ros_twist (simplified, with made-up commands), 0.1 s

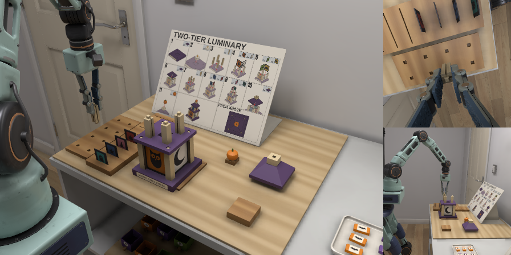R 458 294 941, 0 0 -100, -100 0 0, 17. Base. Camera -156 -507 1447, 69 50 -53, 57 -82 -3

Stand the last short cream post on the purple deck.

twist: {linear: {x: 0.028, y: -0.214, z: 0.073}, angular: {x: 0.00, y: 0.00, z: 0.00}}
gripper: {position: 0.008}
cmd_vel: {linear: {x: 0.000, y: 0.000}, angular: {z: 0.00}}
